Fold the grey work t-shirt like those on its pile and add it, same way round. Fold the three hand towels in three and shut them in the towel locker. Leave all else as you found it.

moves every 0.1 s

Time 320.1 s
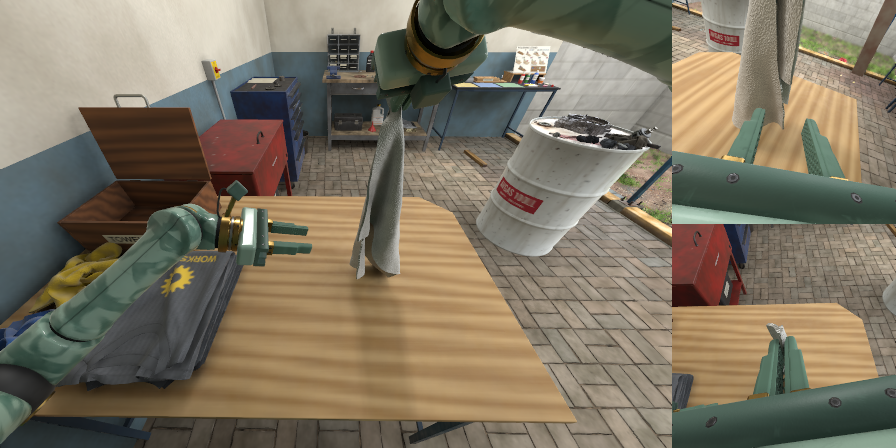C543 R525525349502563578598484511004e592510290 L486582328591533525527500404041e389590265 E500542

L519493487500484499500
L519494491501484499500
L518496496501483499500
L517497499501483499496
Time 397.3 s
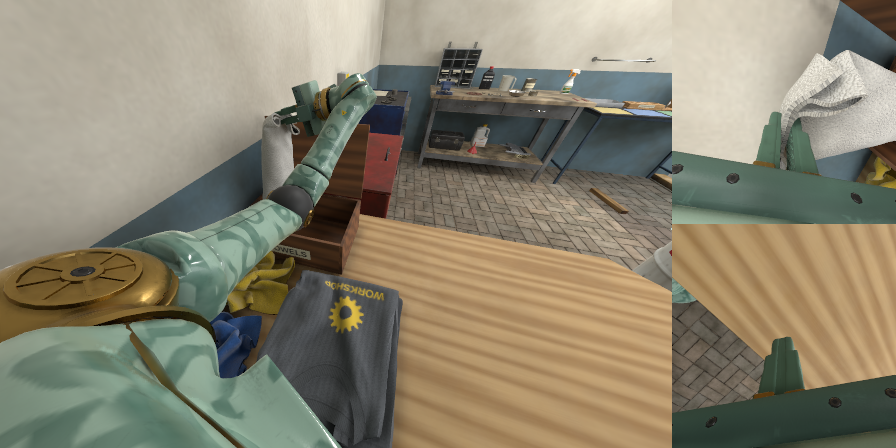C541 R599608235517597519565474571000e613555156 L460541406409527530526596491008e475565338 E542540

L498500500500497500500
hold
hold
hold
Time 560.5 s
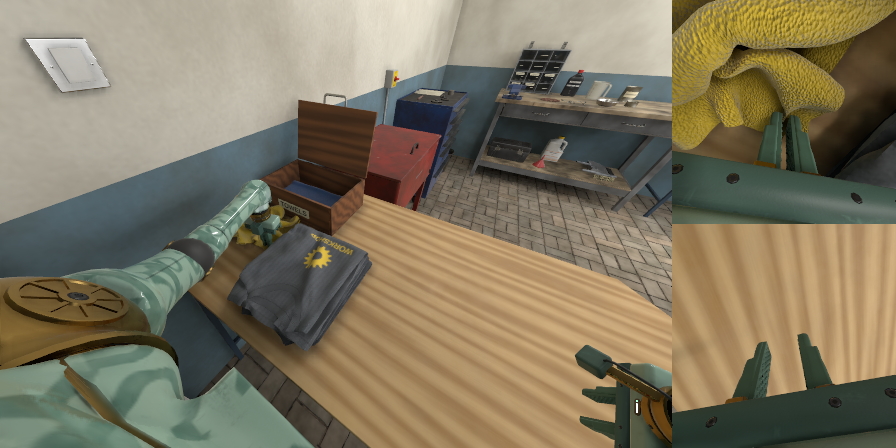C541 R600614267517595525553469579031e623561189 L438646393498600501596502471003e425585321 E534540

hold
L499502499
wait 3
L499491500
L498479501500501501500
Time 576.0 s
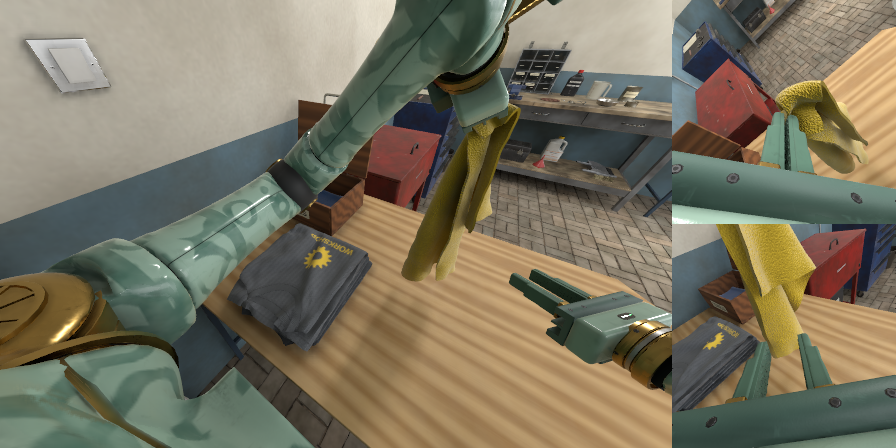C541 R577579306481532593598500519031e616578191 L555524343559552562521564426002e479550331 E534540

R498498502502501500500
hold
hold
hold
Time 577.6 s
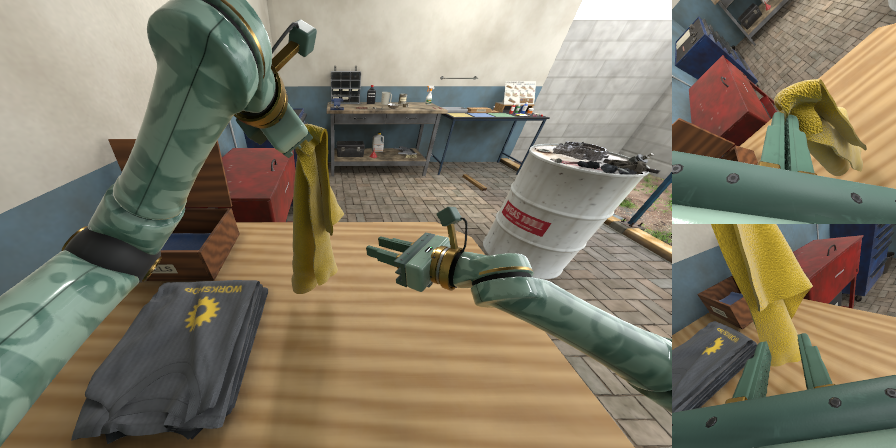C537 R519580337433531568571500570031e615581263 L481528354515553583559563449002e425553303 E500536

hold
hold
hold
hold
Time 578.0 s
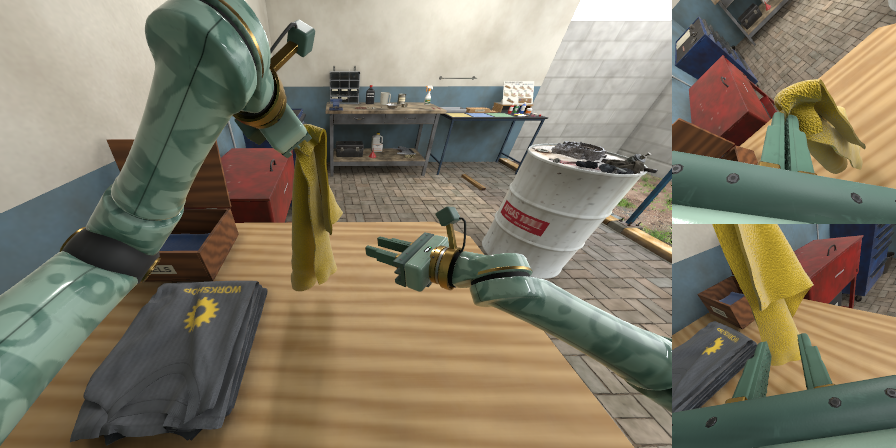C537 R519580337433531568571500570031e615581263 L481528354515553583559563449002e424553303 E500536

hold
hold
hold
hold
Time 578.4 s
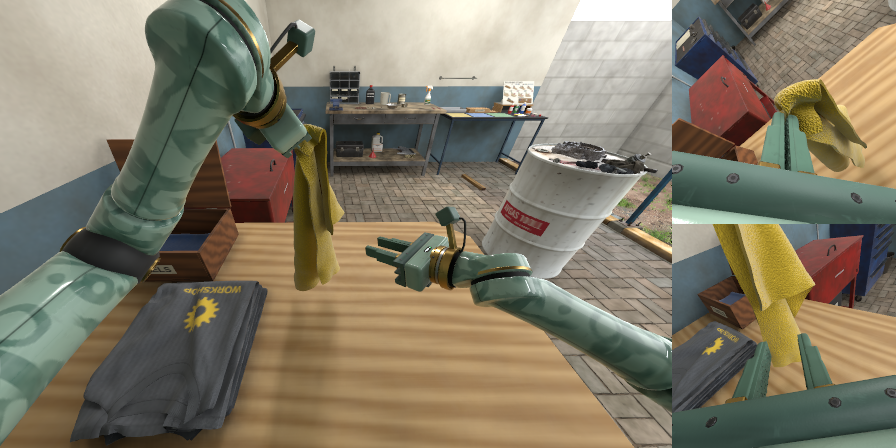C537 R519580337433531568571500570031e615581263 L481528354515553583559563449002e424553303 E500536

hold
hold
hold
hold
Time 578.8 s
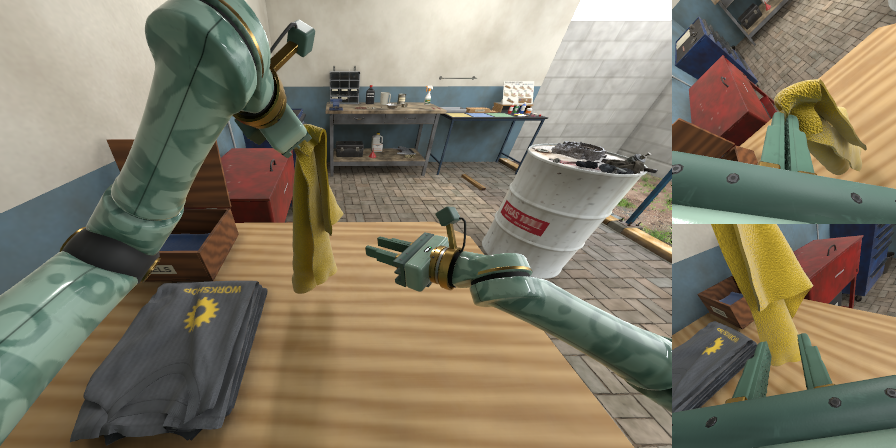C537 R519580337433531568571500570031e615581263 L481528354515553583559563449002e424553303 E500536

hold
hold
hold
hold
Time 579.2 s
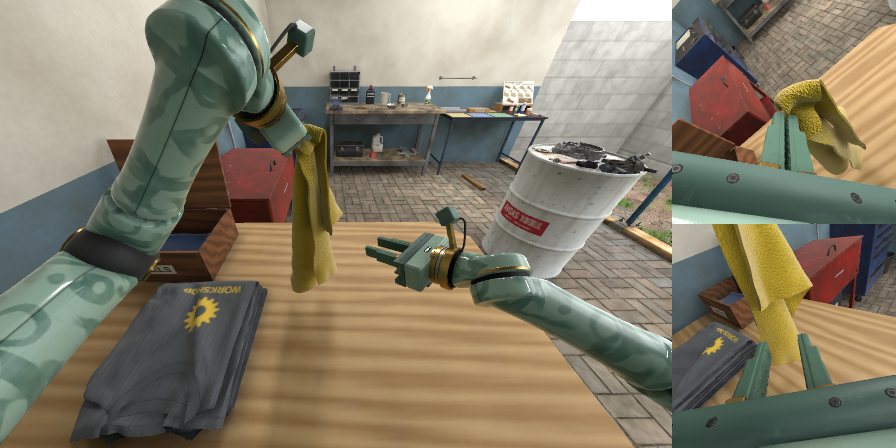C537 R519580337433531568571500570031e615581263 L481528354515553583559563449002e424553303 E500536

hold
hold
hold
hold
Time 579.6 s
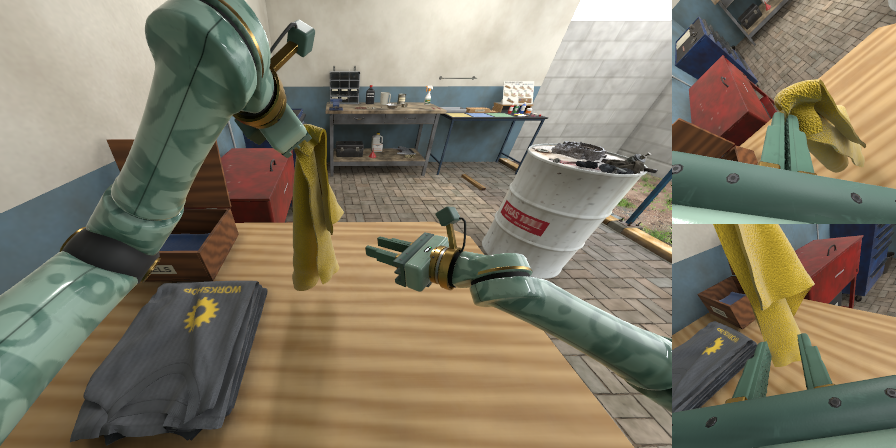C537 R519580337433531568571500570031e615581263 L481528354515553583559563449002e424553303 E500536

hold
hold
hold
hold
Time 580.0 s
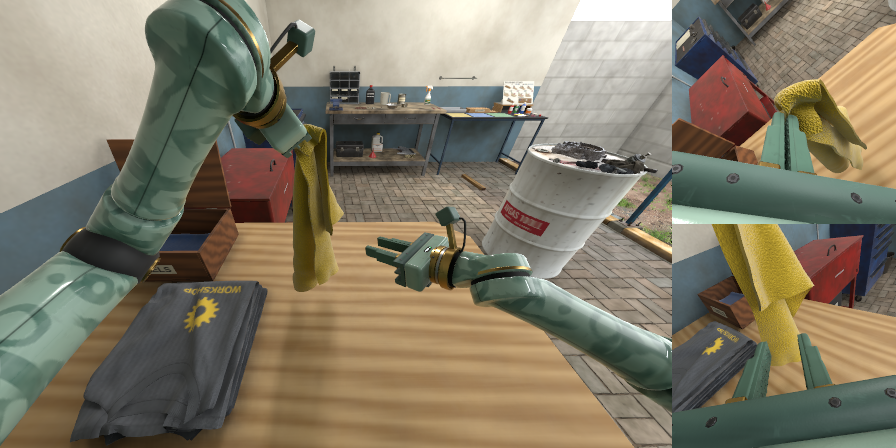C537 R519580337433531568571500570031e615581263 L481528354515553583559563449002e424553303 E500536

hold
hold
hold
hold
hold
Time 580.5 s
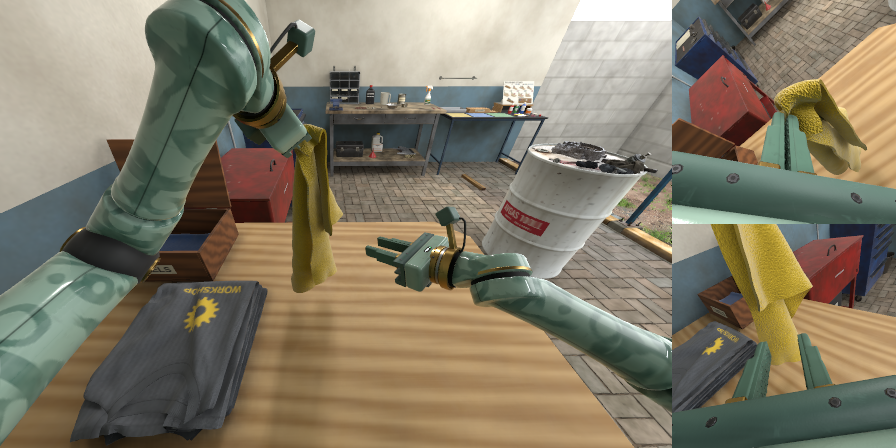C537 R519580337433531568571500570031e615581263 L481528354515553583559563449002e424553303 E500536

R490497502500504500500
R480494504500509500500
R476492506501511501500
R477492506501511501497
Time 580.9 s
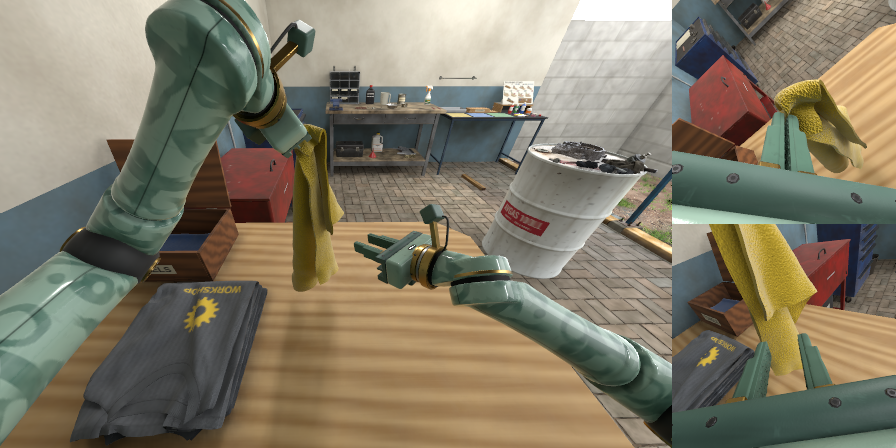C537 R512578338440530574578500563031e605588268 L481528354515553583559563449002e425553303 E500536

R478492505501512501497 L500499499
R479492505501512501500
R478492505501512501500e457514515
R479492505501511500500
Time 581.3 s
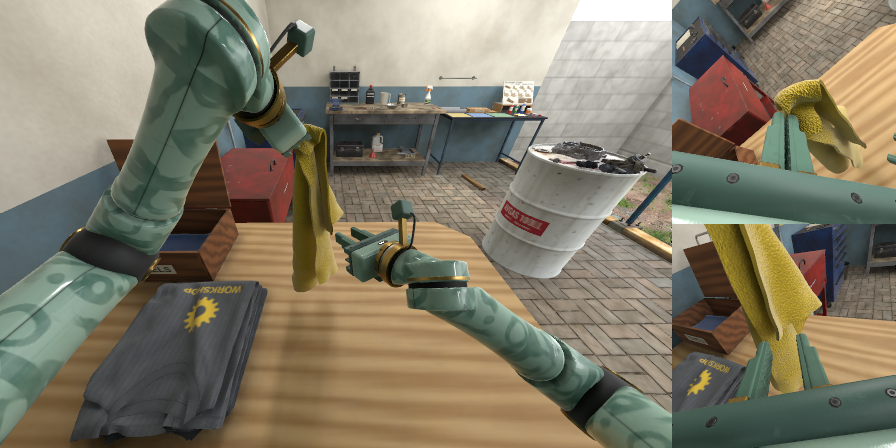C537 R503575341453528584587500549028e587596275 L481528354515553583559563449002e424553303 E500536

R487495502
R495498500500502500500
hold
hold
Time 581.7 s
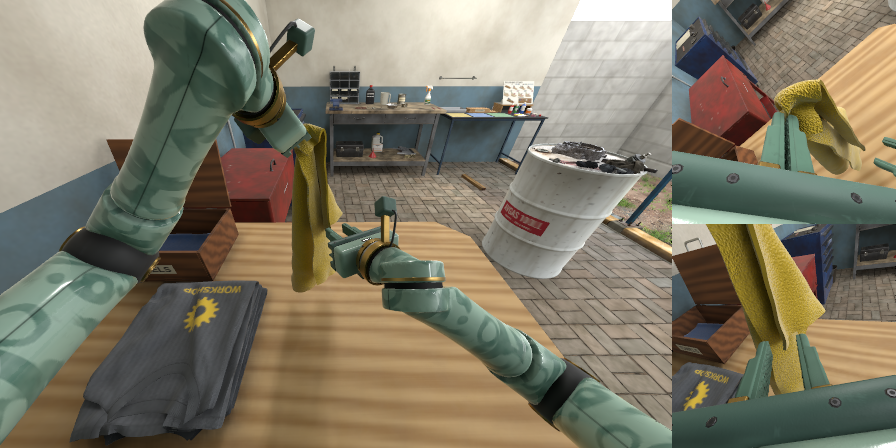C537 R499573342458528587590500544028e580597277 L481528354515553583559563449002e424552303 E500536

R500500499
hold
hold
hold
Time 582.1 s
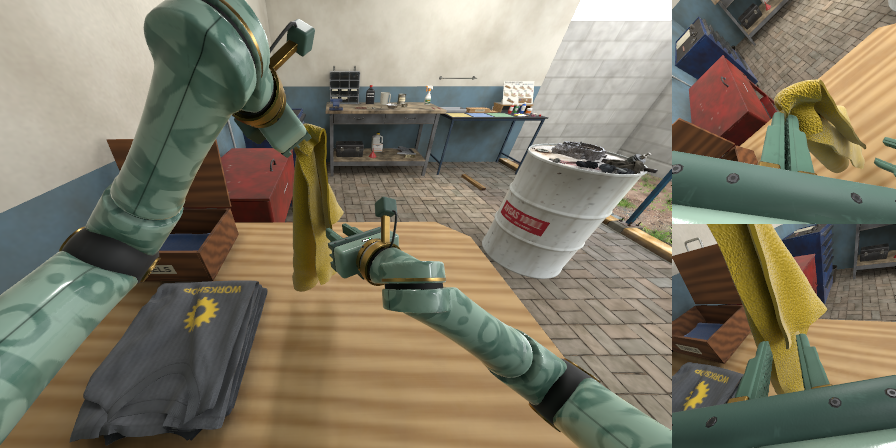C537 R499574342458528586590500544028e580597277 L481528354515553583559563449002e424552303 E500536

hold
hold
hold
hold
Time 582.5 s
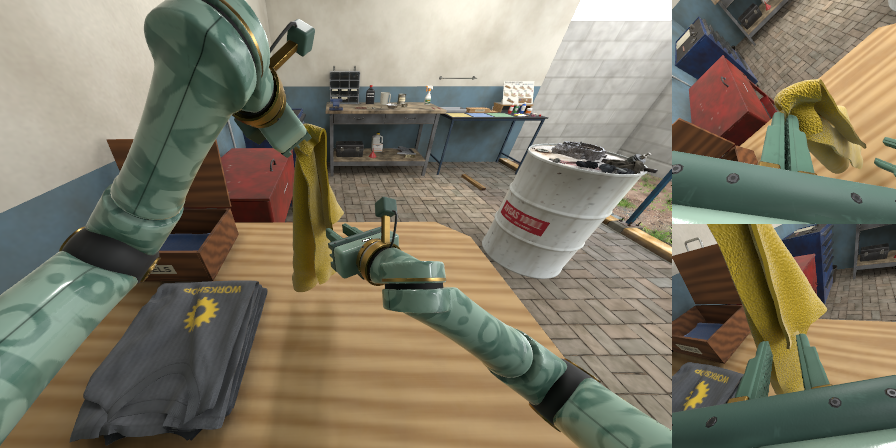C537 R499574342458528586590500544028e580597277 L481528354515553583559563449002e424552303 E500536

hold
hold
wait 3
R495502509
R491505518
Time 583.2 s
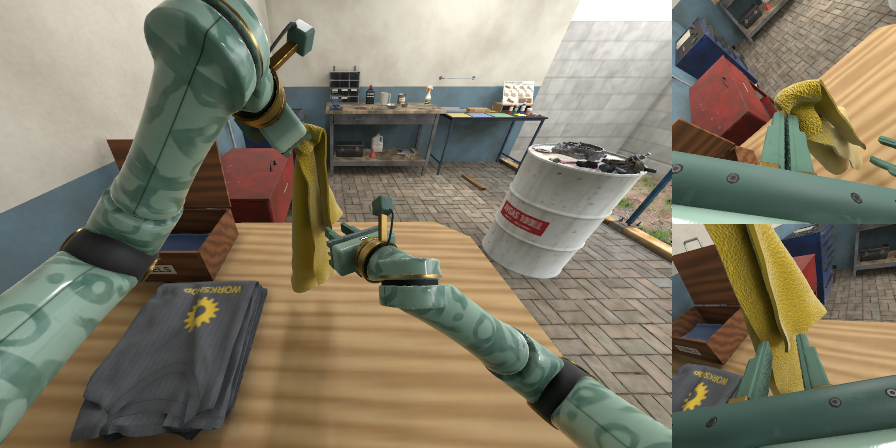C537 R498574344458528587590500544028e580597277 L481528354515553583559563449002e424552303 E500536

R488507522
R489506520
R494503512
R498501504
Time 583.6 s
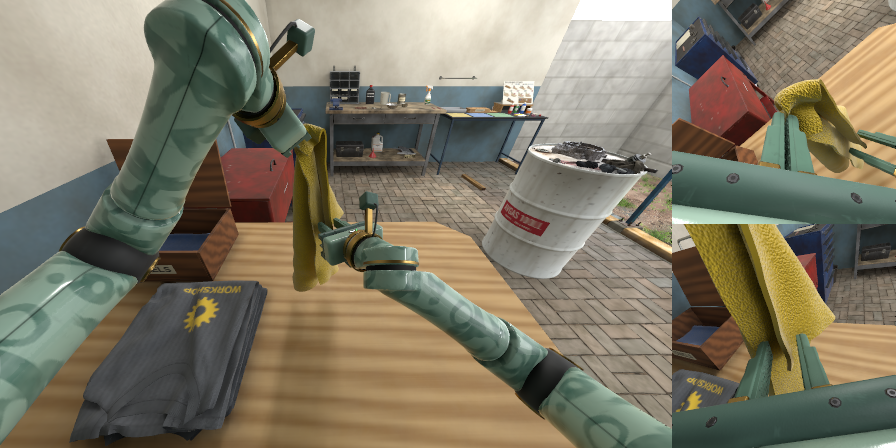C537 R495577351458528586590500544028e576596280 L481528354515553583559563449002e424552303 E500536

hold
hold
hold
hold
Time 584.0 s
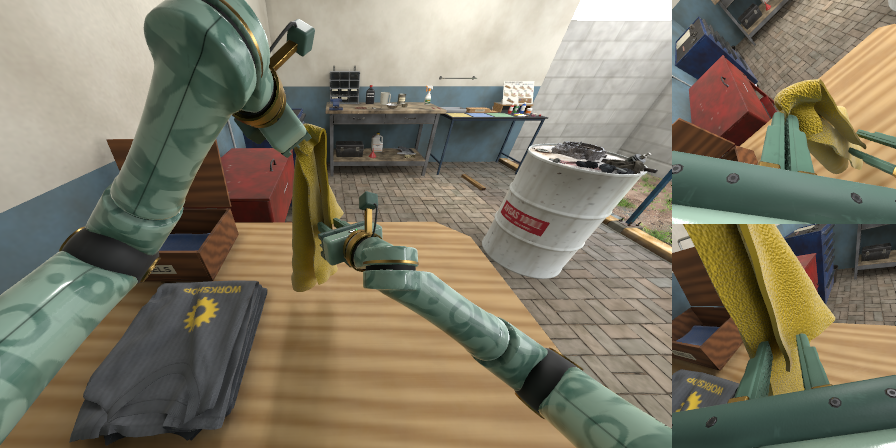C537 R495577351458528586590500544028e576596280 L481528354515553583559563449002e424552303 E500536

hold
hold
R500499499500500500485
hold
hold
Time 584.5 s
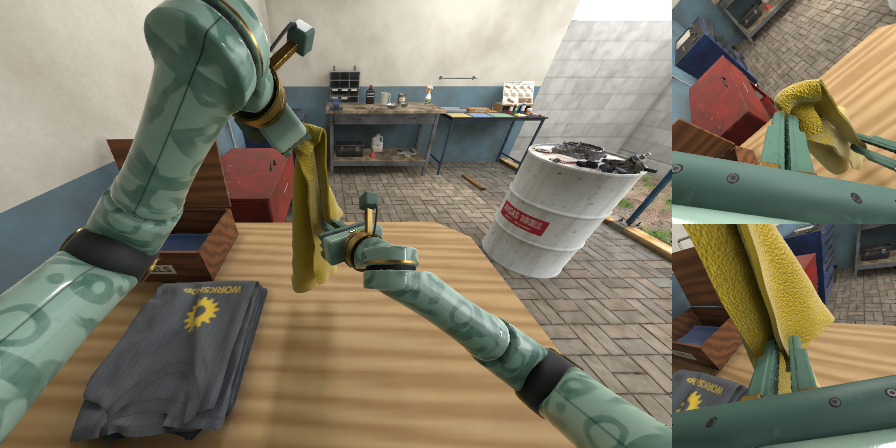C537 R495577351458528586590500544013e576596280 L481528354515553583559563449002e424552303 E500536

hold
R500499500500500500488
hold
hold
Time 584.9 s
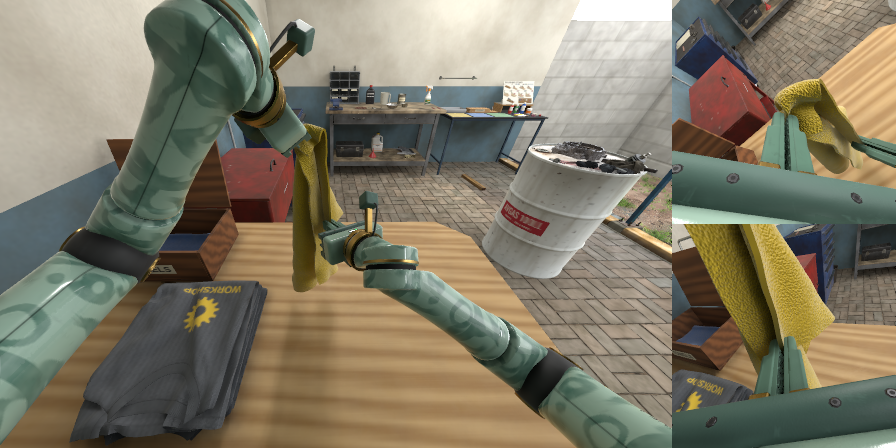C537 R495577351458528586590500544003e576596280 L481528354515553583559563449002e424552303 E500536

R500500499
hold
hold
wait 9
R509497501501499494500 L498499500500501503500
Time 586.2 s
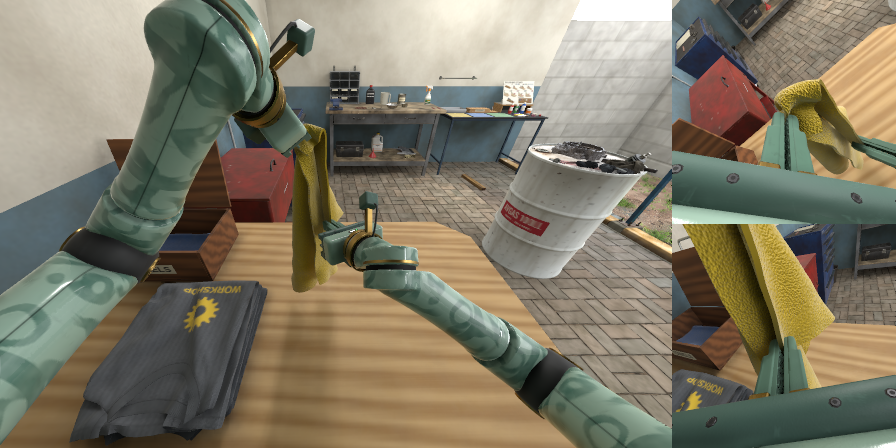C537 R495577351458528586590499544003e576596280 L481528354515553583559563449002e424552303 E500536

R518494502502497487500 L497500501501502506500
R521491502502496485500 L497500501501503507500
R520490502501496485500 L496500501500503507500
R519490502501496484500 L495499501500502507500
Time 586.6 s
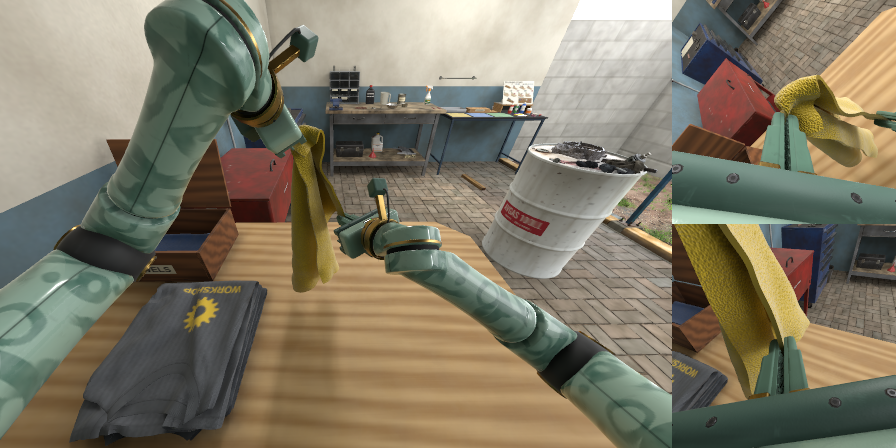C537 R504573353460535585585479549003e584589283 L479528355512554583550569448002e423552303 E500536

R518489503502496484500e519474509 L496500501500502506500
R518487503502496484500e517474509 L497500501500503506500
R517486502501496485500 L497500501500503507500
R517485502501496485500 L496500501501503507500
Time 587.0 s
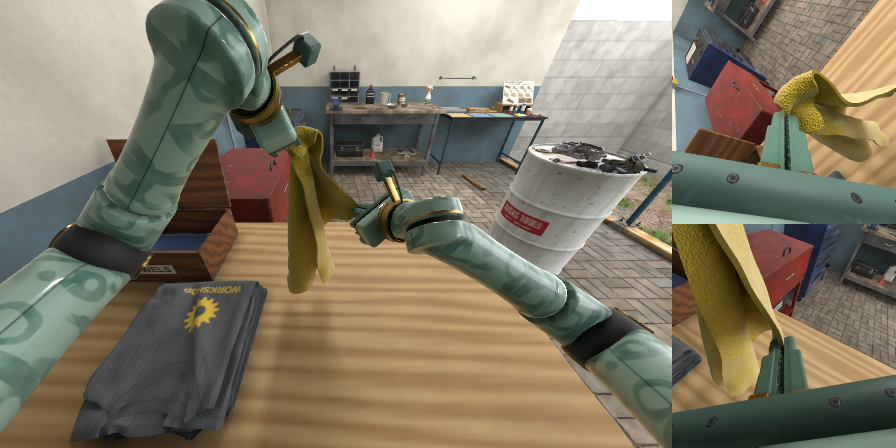C537 R511568354464542583575460553003e591578286 L478528356510555583541574446002e423551303 E500536

R516483502502496484500 L496500501501502507500
R515481503502496484500 L496500501500502507500
R513481503501496485500 L496500501500503507500
R513480502501496485500 L495500502500503507500
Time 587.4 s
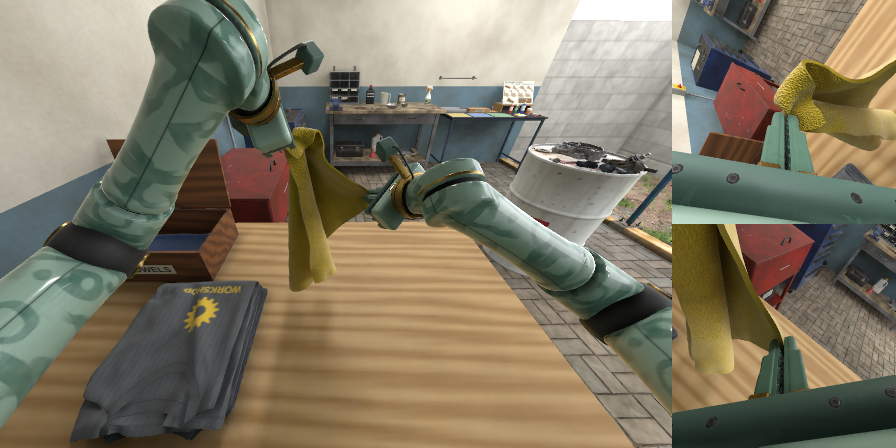C537 R518560355469548582560443556003e595568289 L476529357508555583531578445002e422550302 E500536

R512480502502496484500 L495500502500503507500
R511479502502496484500 L496500501500502507500
R511478502502496485500 L496500500500502507500
R509476503502496485500 L496499501500503507500
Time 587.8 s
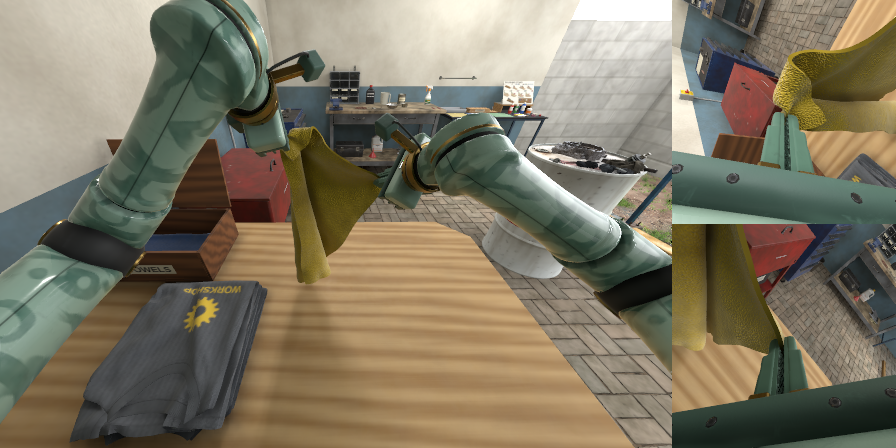C537 R523551356476553581542430558003e596558292 L474529357505556583520580444002e421549302 E500536

R506475503502496484500 L497500501500503507500
R503476502502497484500 L496500501500503506500
R502475502502497484500 L496500501500503507500
R501475502502496485500 L496500501500503507500
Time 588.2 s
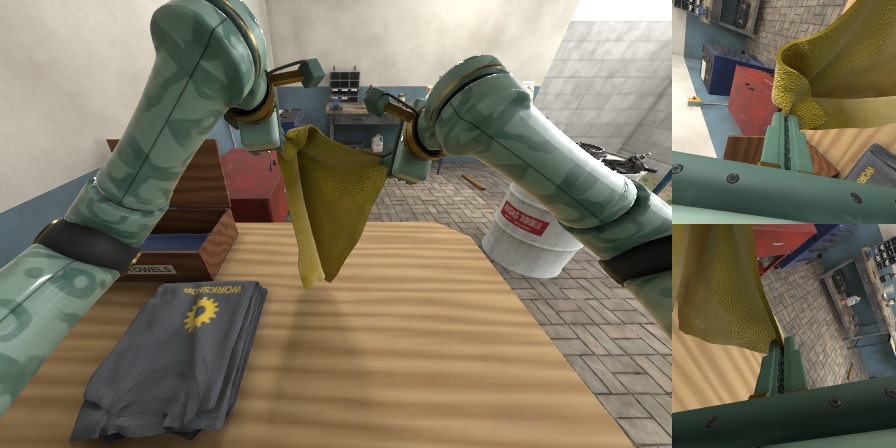C537 R524540358484556581521421558003e594547295 L473529358503557582510582443002e420549302 E500536

R501474502502496485500 L497500501500503507500
R501474502502496485500 L496500501499502506500
R501475502501496486500 L496500501499502506500e501501500
R500483501501498491500 L497500500500502504500
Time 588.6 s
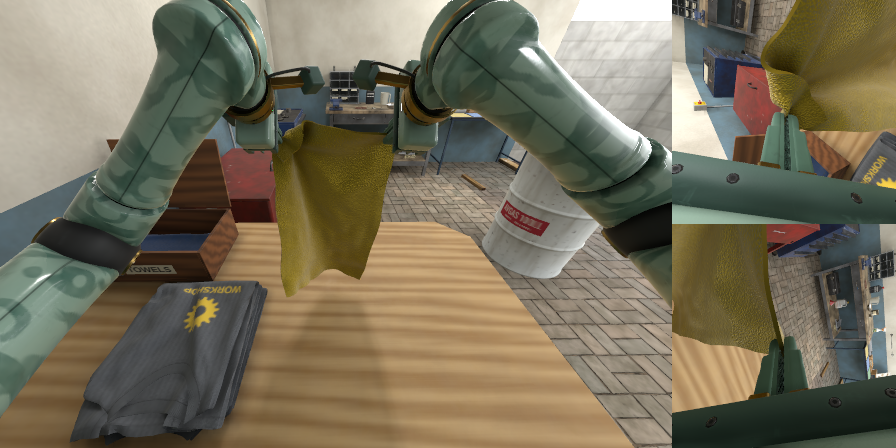C537 R525530359491557581501418558003e589536297 L471530359501558582500582442002e420549302 E500536

hold
hold
hold
hold
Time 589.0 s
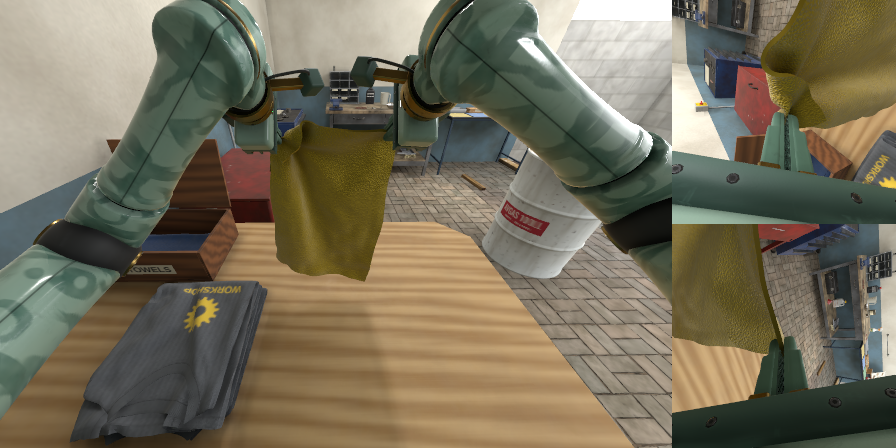C537 R525529359492557582501418557003e588535297 L471530359500557582500582443002e420549302 E500536

hold
hold
L501499498
hold
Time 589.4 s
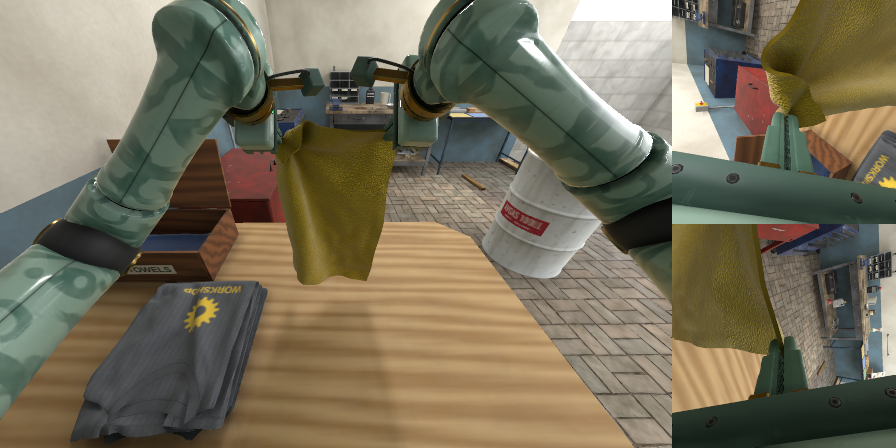C537 R525529359492557582501418557003e589535297 L471529359500557582500582443002e420549302 E500536

L500499499
hold
hold
hold
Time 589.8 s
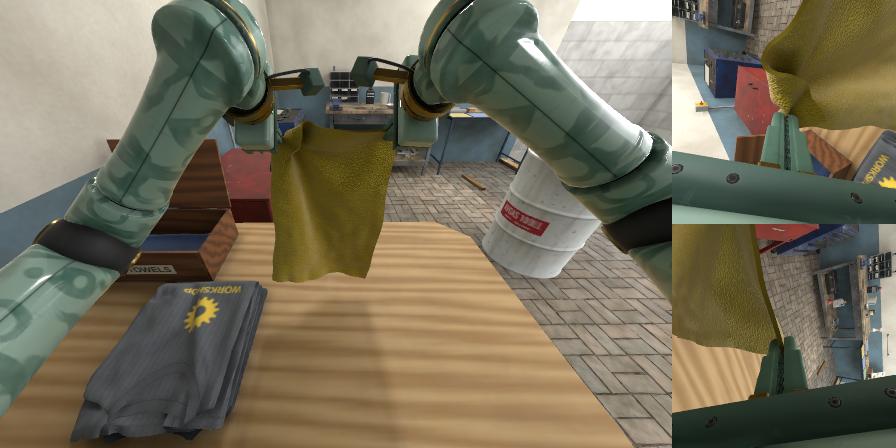C537 R525529359492557582501418557003e589535297 L471529359501557582500582443002e420549302 E500536

hold
hold
hold
hold
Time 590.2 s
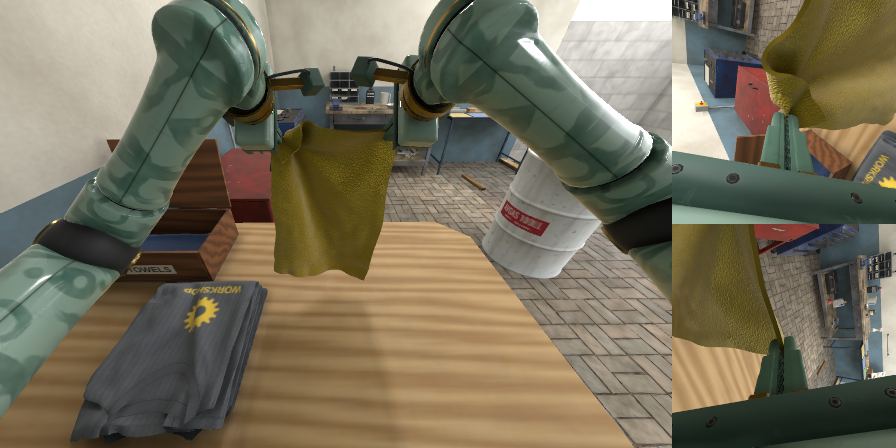C537 R525529359492557582501418557003e589535297 L471529359501557582500582443002e420549302 E500536

hold
hold
hold
hold
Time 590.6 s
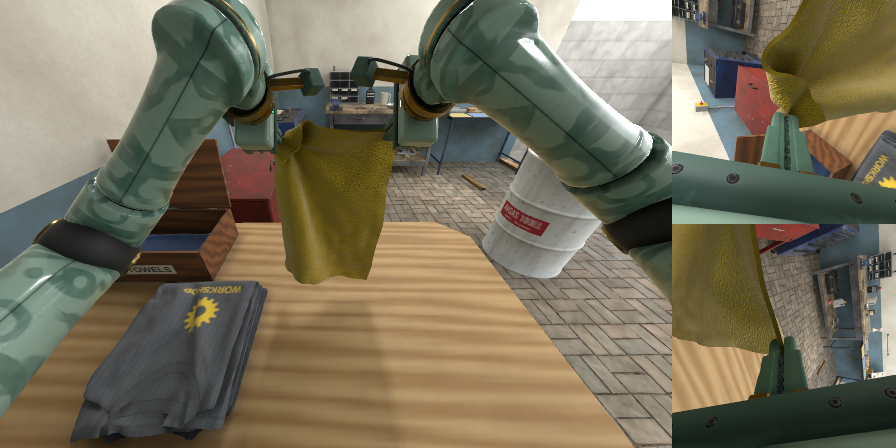C537 R525529359492557582501418557003e589535297 L471529359501557582500582443002e420549302 E500536

hold
hold
hold
hold
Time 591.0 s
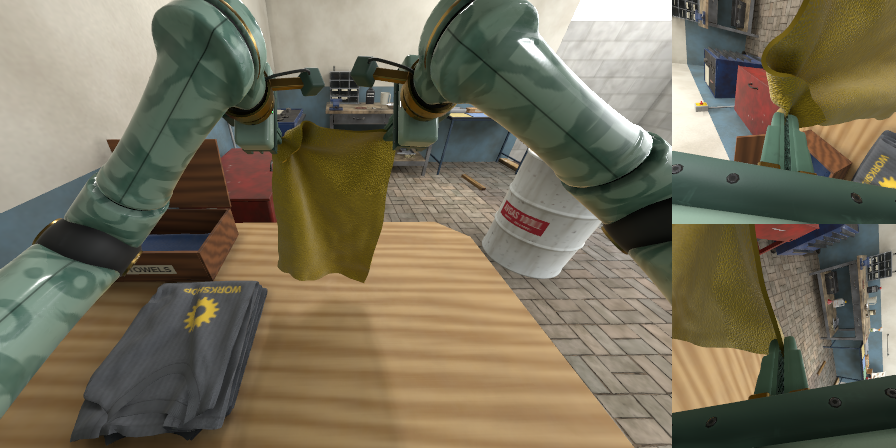C537 R525529359492557582501418557003e589535297 L471529359501557582500582443002e420549302 E500536

hold
hold
hold
hold
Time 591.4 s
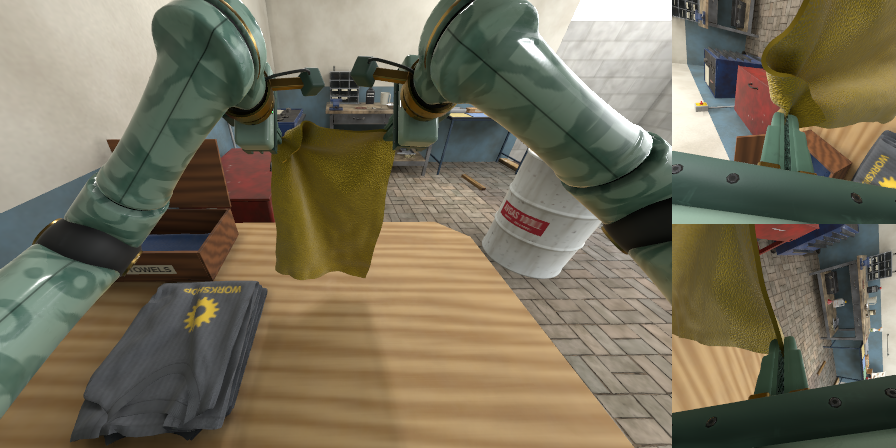C537 R525529359492557582501418557003e589535297 L471529359501557582500582443002e420549302 E500536

hold
hold
hold
hold
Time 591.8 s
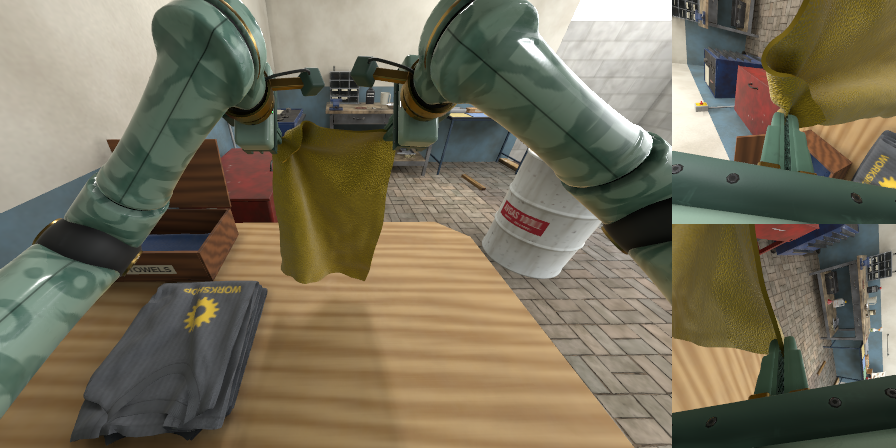C537 R525529359492557582501418557003e589535297 L471529359501557582500582443002e420549302 E500536

hold
hold
hold
hold
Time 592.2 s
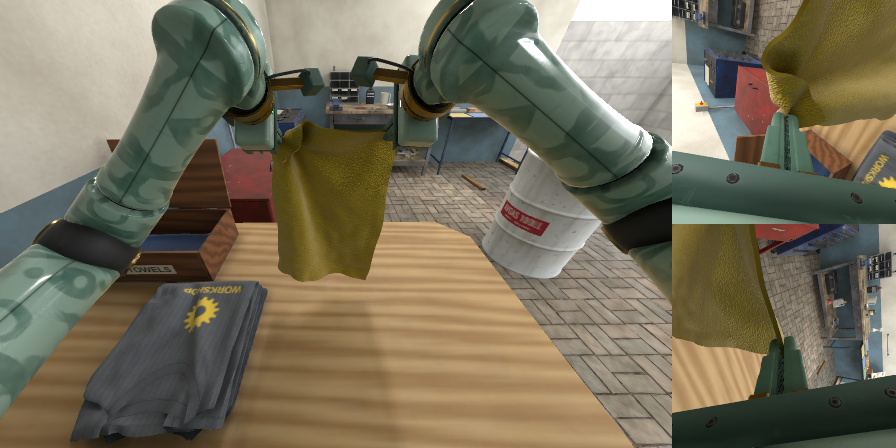C537 R525529359492557582501418557003e589535297 L471529359501557582500582443002e420549302 E500536

hold
hold
hold
hold
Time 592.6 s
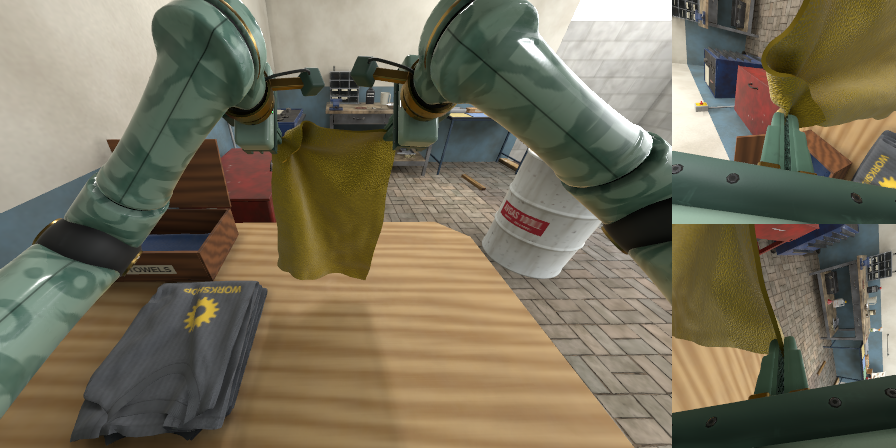C537 R525529359492557582501418557003e589535297 L471529359501557582500582443002e420549302 E500536

hold
hold
hold
hold
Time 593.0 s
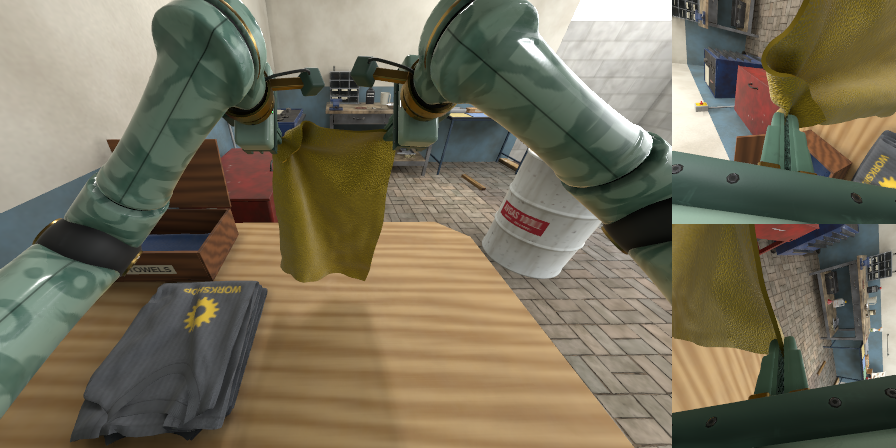C537 R525529359492557582501418557003e589535297 L471529359501557582500582443002e420549302 E500536

hold
hold
hold
hold
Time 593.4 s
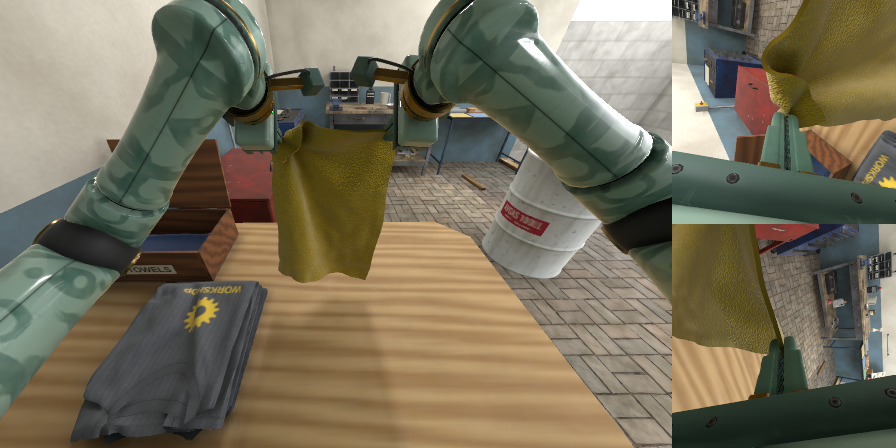C537 R525529359492557582501418557003e589535297 L471529359501557582500582443002e420549302 E500536

hold
hold
hold
hold
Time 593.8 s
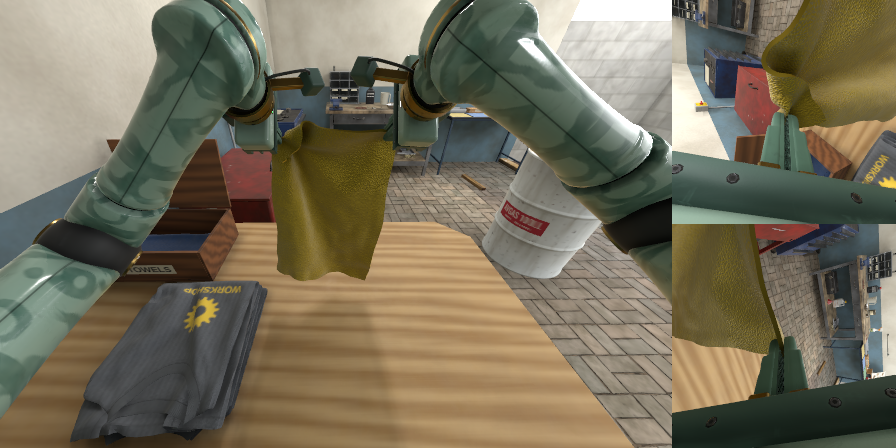C537 R525529359492557582501418557003e589535297 L471529359501557582500582443002e420549302 E500536

hold
hold
hold
hold
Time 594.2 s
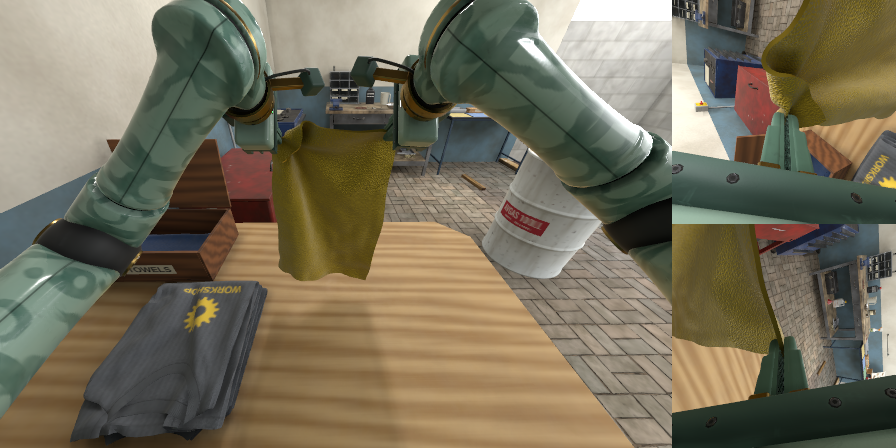C537 R525529359492557582501418557003e589535297 L471529359501557582500582443002e420549302 E500536

hold
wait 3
R501500501 L500500501
R505500511500500499500 L501503511500501500500
R508501522 L502507521500502499500
